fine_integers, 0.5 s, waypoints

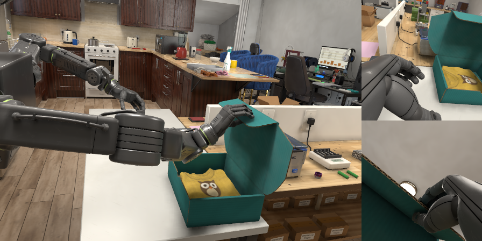R 726 -37 1078, 100 -2 -3, 3 0 100, 0, tips 13 35 103, 18 46 104, 4 47 104, -10 47 102, -23 50 91. L 430 273 1002, 20 -74 -64, -97 -26 0, 59, tips 12 -4 105, 18 -75 106, 3 -75 105, -11 -75 102, -23 -76 91. Base. Camera 310 -720 1302, 28 91 -31, 96 -27 9
72607,-3669,107816,12441,12168,11787,0,1309,3530,10283,1770,4634,10393,396,4731,10363,-1011,4668,10196,-2322,5016,9106,42975,27330,100213,19507,-14970,9068,5871,1210,-372,10478,1776,-7492,10558,336,-7514,10530,-1059,-7548,10228,-2287,-7645,9120,0,0,0

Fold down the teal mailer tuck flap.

72213,-3710,108326,13088,12734,11377,73,1309,3430,10283,1770,4734,10393,396,4831,10363,-1011,4768,10196,-2257,5072,9186,43039,27354,100171,19507,-14963,9062,5888,1214,-380,10476,1773,-7502,10556,338,-7520,10532,-1052,-7483,10227,-2293,-7722,9126,12,11,0
